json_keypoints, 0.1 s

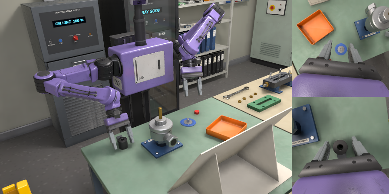R 429 -342 23, 46 -3 -89, -5 -100 0, 70. L 464 18 161, 46 -26 -85, -50 -87 0, 52. Camera 1247 -690 666, -78 45 -44, 53 85 -7
{"right": {"points": [373.6, -339.4, 129.5, 431.8, -297.7, 23.2, 426.9, -387.1, 23.2]}, "left": {"points": [408.3, 49.3, 262.9, 446.1, -13.1, 161.1, 481.7, 49.0, 161.4]}}

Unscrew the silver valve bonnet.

{"right": {"points": [373.8, -339.6, 132.3, 431.8, -297.8, 26.0, 427.1, -387.3, 26.0]}, "left": {"points": [408.3, 49.4, 263.0, 446.0, -13.0, 161.2, 481.6, 49.1, 161.5]}}
